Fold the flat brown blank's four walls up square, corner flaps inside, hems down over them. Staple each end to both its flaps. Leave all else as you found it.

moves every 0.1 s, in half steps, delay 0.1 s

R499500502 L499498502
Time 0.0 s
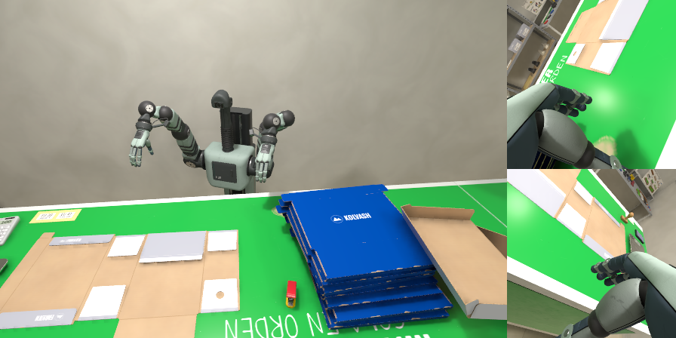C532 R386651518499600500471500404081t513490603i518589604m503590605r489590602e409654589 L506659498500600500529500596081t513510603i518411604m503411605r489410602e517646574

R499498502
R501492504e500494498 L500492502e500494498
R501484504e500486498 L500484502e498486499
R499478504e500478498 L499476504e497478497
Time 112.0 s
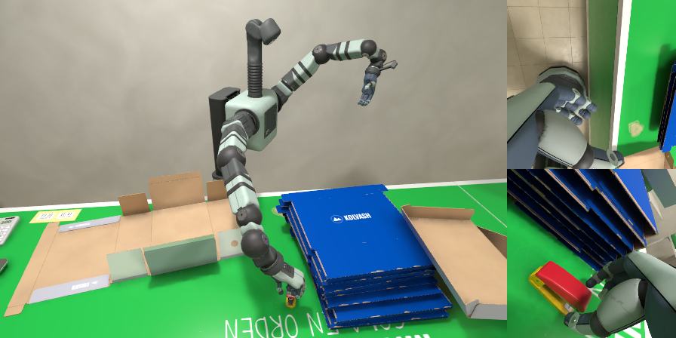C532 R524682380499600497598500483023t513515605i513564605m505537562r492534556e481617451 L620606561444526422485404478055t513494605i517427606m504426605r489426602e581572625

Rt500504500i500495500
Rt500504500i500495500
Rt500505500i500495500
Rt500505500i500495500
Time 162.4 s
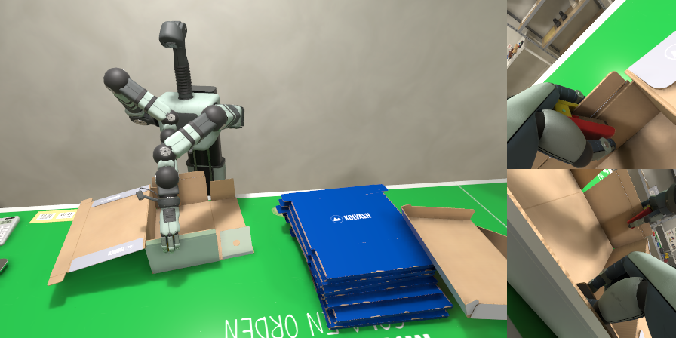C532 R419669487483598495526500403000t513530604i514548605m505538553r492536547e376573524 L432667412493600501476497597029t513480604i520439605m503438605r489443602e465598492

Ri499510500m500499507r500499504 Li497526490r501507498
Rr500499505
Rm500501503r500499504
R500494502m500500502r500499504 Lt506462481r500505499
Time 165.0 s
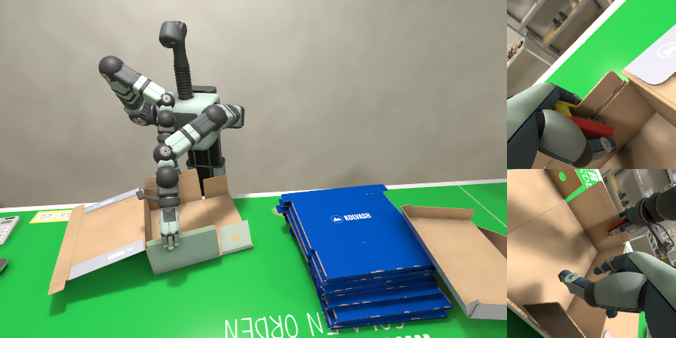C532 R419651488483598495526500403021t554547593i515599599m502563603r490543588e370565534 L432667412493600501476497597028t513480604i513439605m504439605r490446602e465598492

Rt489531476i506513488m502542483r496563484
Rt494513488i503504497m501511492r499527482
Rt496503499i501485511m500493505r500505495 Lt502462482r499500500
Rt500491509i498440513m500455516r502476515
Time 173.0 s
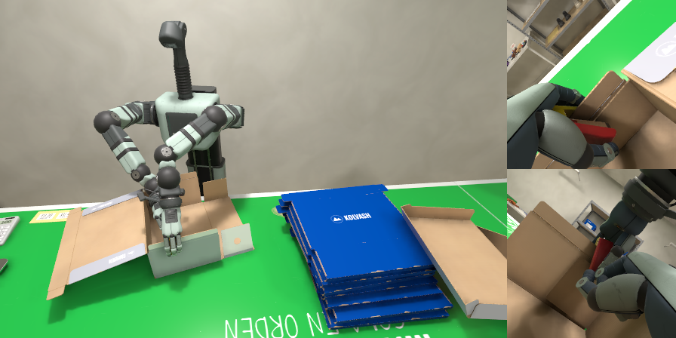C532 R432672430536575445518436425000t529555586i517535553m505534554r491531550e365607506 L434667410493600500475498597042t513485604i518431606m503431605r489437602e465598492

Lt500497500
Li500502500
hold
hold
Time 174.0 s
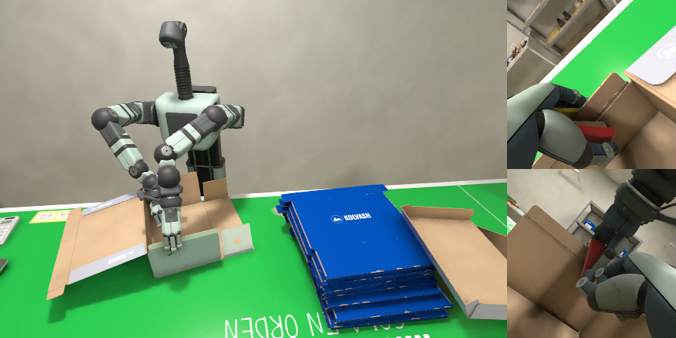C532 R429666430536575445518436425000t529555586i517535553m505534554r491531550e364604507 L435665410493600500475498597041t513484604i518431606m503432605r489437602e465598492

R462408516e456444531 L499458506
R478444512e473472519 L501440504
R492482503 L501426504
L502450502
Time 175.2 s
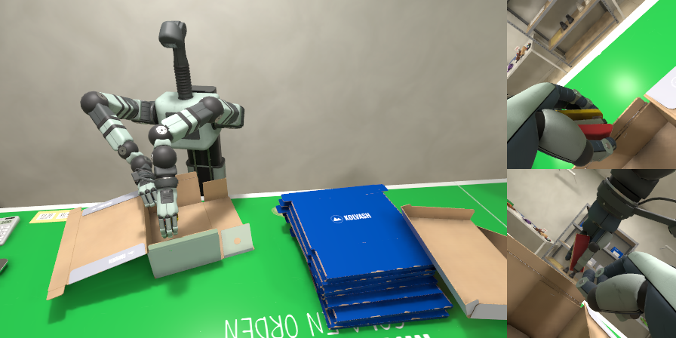C532 R423651433536575445518436425000t529555586i517535553m505534554r491531550e355591514 L434649410494600500474498597033t514479604i518434605m503434605r489437602e462591495

Lt500494499i500505500m500504500r500503499
Lt499494499
Lt499493499i500505500r500502500
Rt500499500i501499502 Lm500503499
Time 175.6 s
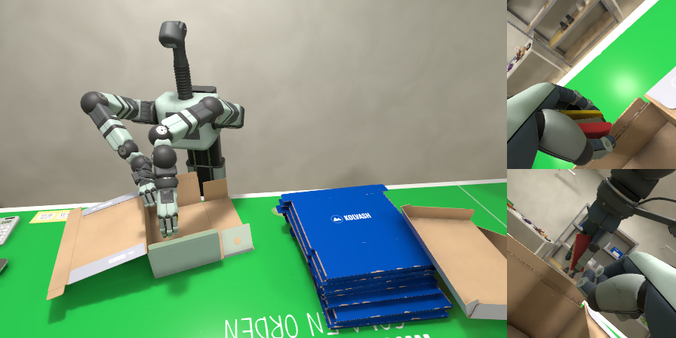C532 R423651433536575445518436425000t529555586i517535553m505534554r491531550e355591514 L434649410494600500474498597029t514478604i518436605m503436605r489440602e463591495

Rt499492507i500495516m500500501 Lt500492498
Rt498478516i500505539m500501503r500501501 Lt500491498i499505499m500504499r500501500
Rt490453519i498535549m500501506r500501503
Rt487451512i497554536r500502505
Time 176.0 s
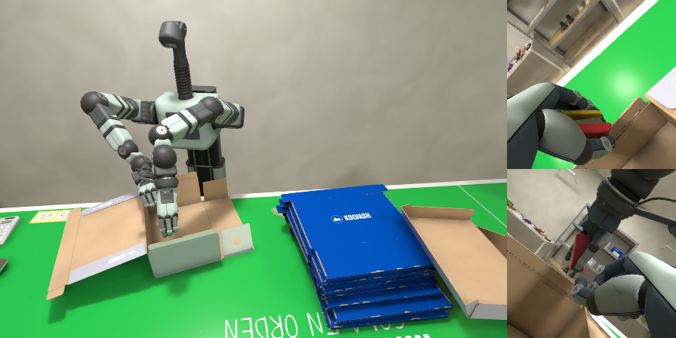C532 R423651433536575445518436425000t527532602i517539593m505535557r491532551e355591514 L434649410494600500474498597029t514478604i517436605m503437605r489441602e463591495

Rt489463503i496544513m500501505r500502505
Rt491477497i497524499m500502503
Rt495488497i499511497
Rt497493498
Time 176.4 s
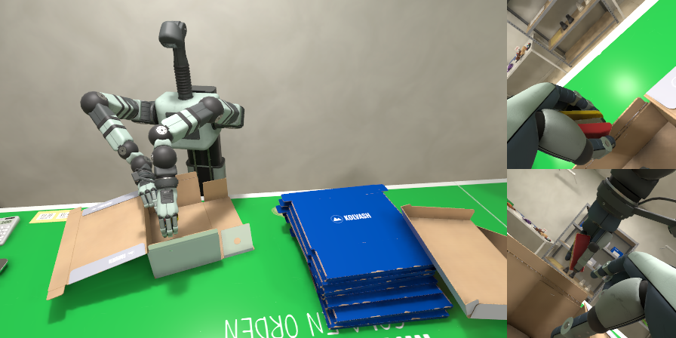C532 R423651433536575445518436425053t515494605i513584606m505536562r491534555e355591514 L434649410494600500474498597029t514478604i517436605m503437605r489441602e463591495

hold
R497496505502500500500t499502501i499497501 L499496508500500502500
R483482519511502490500t499507501i499493501 L492490524510498511500
R469466533519504481500t500510501i500490501 L480484542519494519500
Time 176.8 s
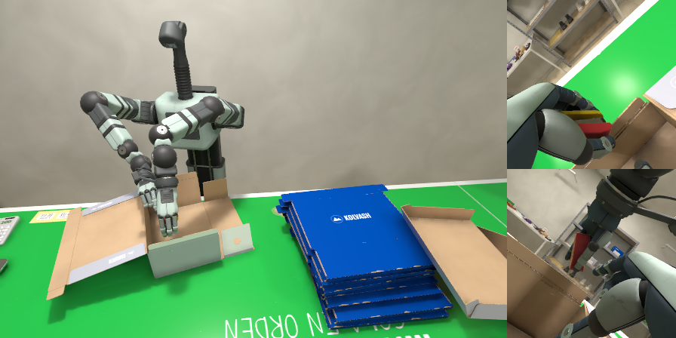C532 R423651434537576446517438424058t513491604i513587605m505537562r491534556e354591514 L434649411492600501474497597029t514478604i517436605m503437605r489441602e463591495

R460460541522506476500t500511500i500490500 L474480553524492521500
R458460543522506476500t500508500i500490500 L472480555526492520500
R458460543522506476500t500505499i500495500 L474480551528492520500
R460460543522506476500t500504499i500496500 L476482551528492520500
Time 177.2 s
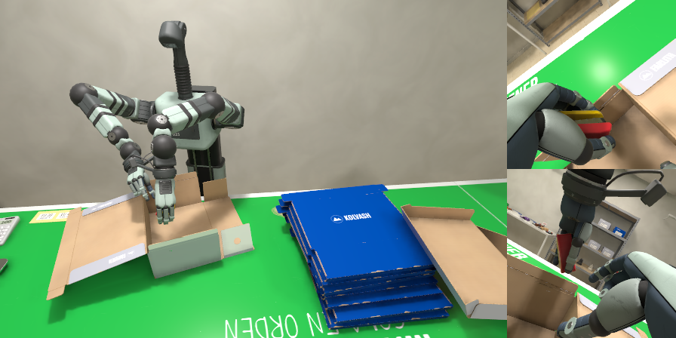C532 R415642443548576457504449414039t513504605i513573605m505537562r491534556e343585521 L428645422476595518470475592029t514478604i517436605m503437605r489441602e464588497

R458458543522506476500t500501500i500495500 L476482551527492518500
R457456545522506476500t501516499i502480498m500500498r500500498 L476482551527492516500
R455454550520506474500t500500499i500501500m501500500r500499500 L474482553527492516500
R454454552520506474500t500502500i500501500m500500501 L474482553529492516500
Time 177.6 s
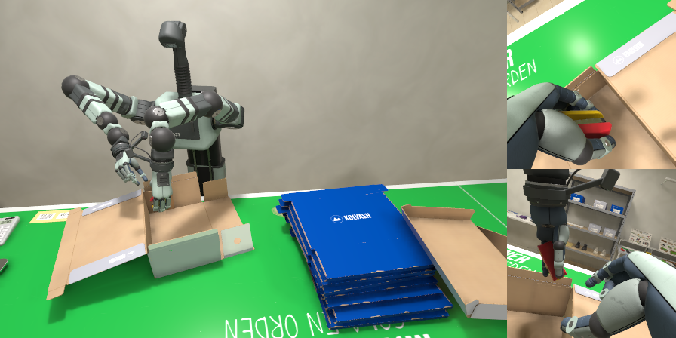C532 R404632454563571468489467406023t513513605i514561605m505537561r491534555e328581536 L421640434461584537469450581029t514478604i517436605m503437605r489441602e461587498

R452452554521508476500t499495500i499510500r500500501 L474482553531490513500e479498507
R450450555521510476500 L476484552530490511500e485492508
R450448557521510476500 L478484552530492509500e487496506
R451448559521512476500i500501500 L476484552530492509500t499491498i501505499r500501500
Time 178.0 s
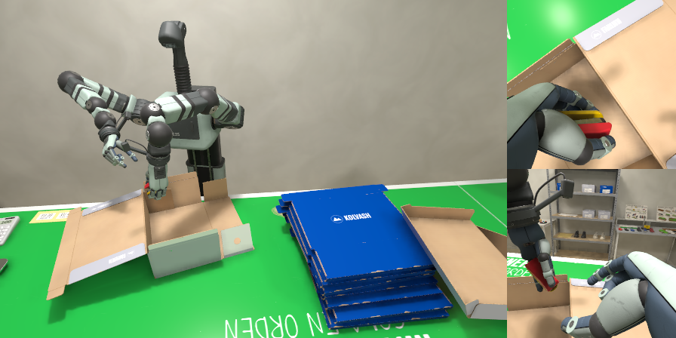C532 R394621466573563474478485404033t512508605i513570605m505537563r491534556e316581553 L415636445451570552469431565029t514478604i517436605m503437605r489441602e458585500

R449448561519514477500 L476484552532492509500
R453450558517516479500e464526565 L476484552532492507500
R472470537510510488500e479522534 L476484552532492507500
L478484550533492505500
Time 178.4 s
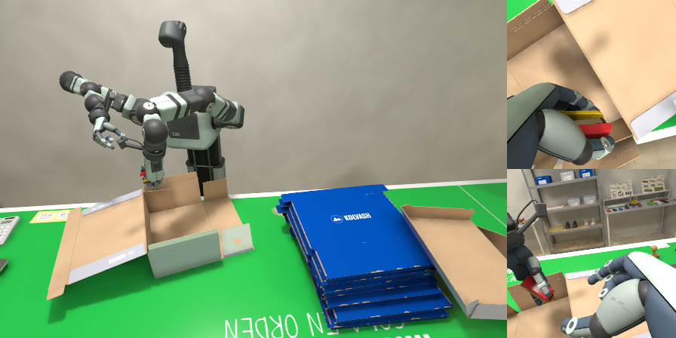C532 R384611477579554472467499405033t512508605i513571605m505537563r491534556e310585565 L409633456444556562469417547029t513478604i518437605m503437605r489442602e456584501

R506498499 L478484550533492505500
L478484550533492503500
L476484552533494501500e498498502
R501498504500500500500 L478484550531496501500e504498501
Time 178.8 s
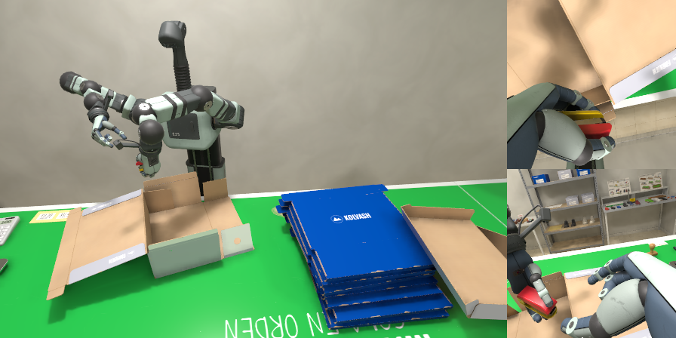C532 R384611477579555473467500405033t512508605i513571605m505537563r491534556e309586566 L403629466439538569468408522029t513478604i518437605m503437605r489442602e454584503

L487490532518496501500e502500498
hold
hold
L504500501
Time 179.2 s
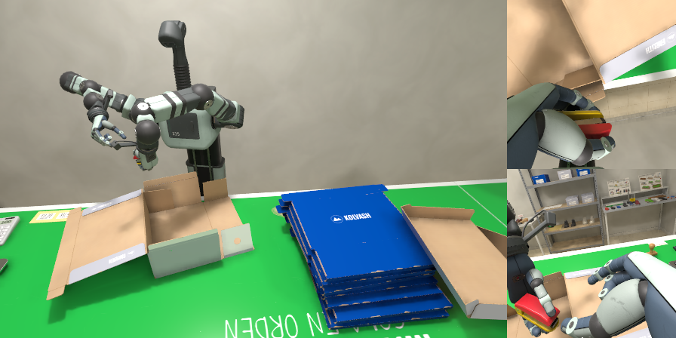C532 R384611477579554473467500405033t512508605i513571605m505537563r491534556e309586567 L400627472437530572468406511029t513478604i518437605m503437605r489442602e454583503

hold
hold
R505496503 L505498505
hold
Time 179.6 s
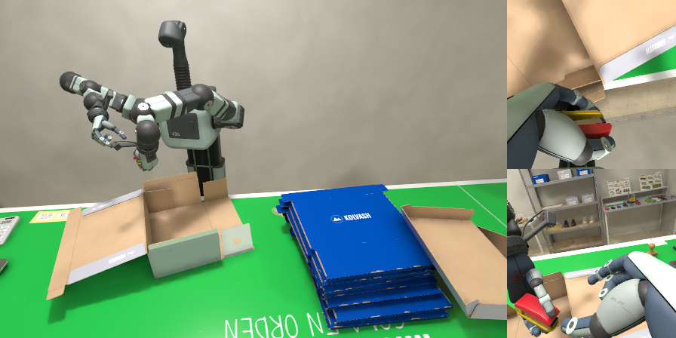C532 R384611477579555473467500405033t512508605i513571605m505537563r491534556e309586567 L400627472437530572468406511029t513478604i518437605m503437605r489442602e454583503

hold
R504498501 L504500501
hold
Lt501490498
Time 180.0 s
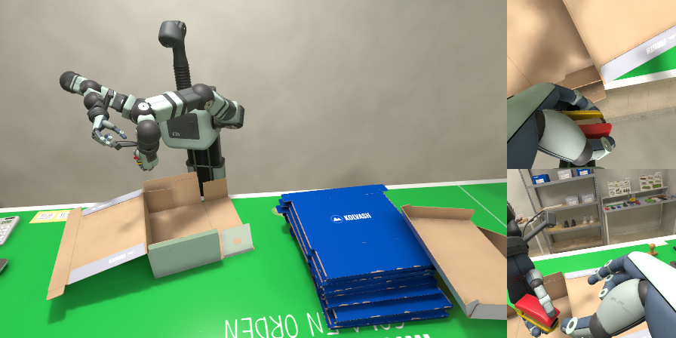C532 R384611477579555473467500405033t512508605i513571605m505537563r491534556e309585566 L401627472437530572468406511029t513478604i518437605m503437605r489442602e455583503

R512512500499502494500
R530534497497504482500
R542548497494504473500
R544552497493506469500
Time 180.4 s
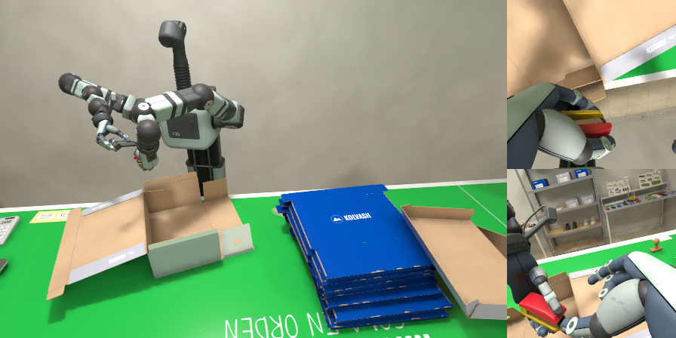C532 R390617476585544470466502406033t512508605i513571605m505537563r491534556e308588562 L401627472437530572468406511028t514478604i518436605m503437605r489442602e455583503

R540542496496506476500
R536524494498502490500
R536512494
R535510492
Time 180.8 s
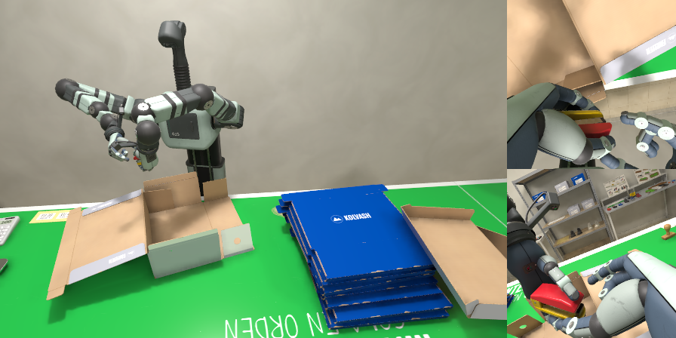C532 R397623474588534467464505407033t512508605i513571605m505537563r491534556e309590555 L400627472437530572468406511028t514478604i518436605m503437605r489442602e455583503

R527508494
hold
hold
Rt500502500i500498500
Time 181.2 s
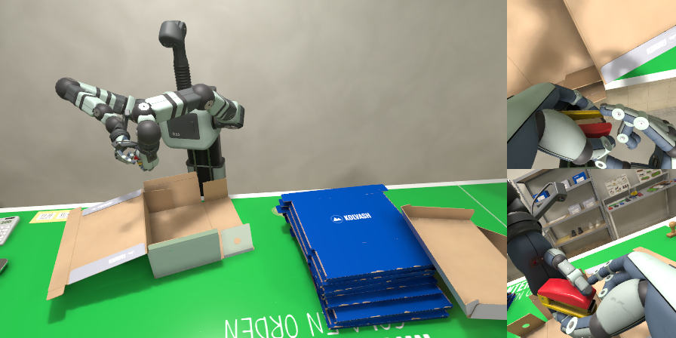C532 R401625473588534467464505407033t512508605i513571605m505537563r491534556e313588550 L401627472437530572468406511028t514478604i518436605m503437605r489442602e455583503

Rt500505500i500494500
hold
Rt500504500i500495500 L505500503
Rt500504500i500495500
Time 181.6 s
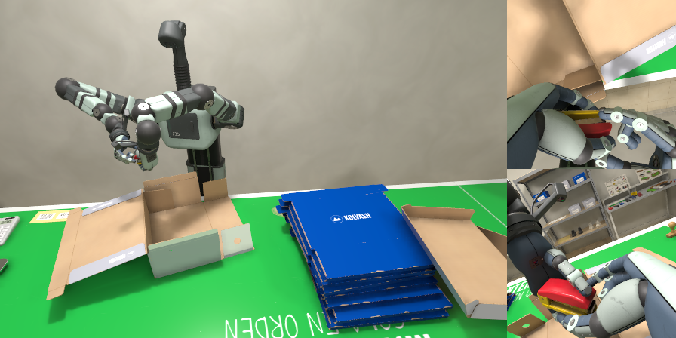C532 R400624473588534467464505407027t512512605i513565605m505537563r491534556e313588550 L400627472437530572468406511028t514478604i518436605m503437605r489442602e455583503

Rt500504500
Rt500504500i500496500
Rt500504500i500496500
Rt500505500i500496500
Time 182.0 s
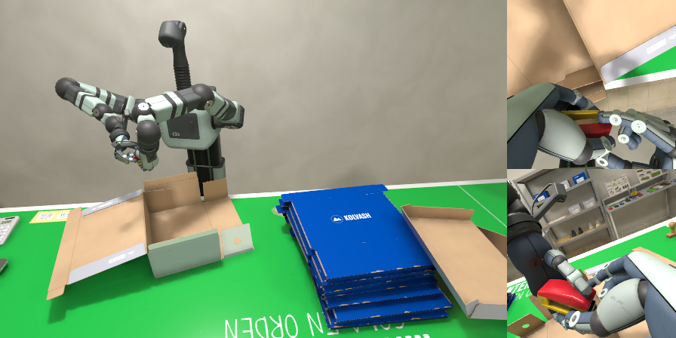C532 R400624473588534467464505407020t513516605i513561605m505537563r491534556e313588550 L401627472437530572468406511028t514478604i518436605m503437605r489442602e455583503

Rt500505500i500496500
Rt500505500i500496500
Rt500505500i500501500
Rt500504499i500496499
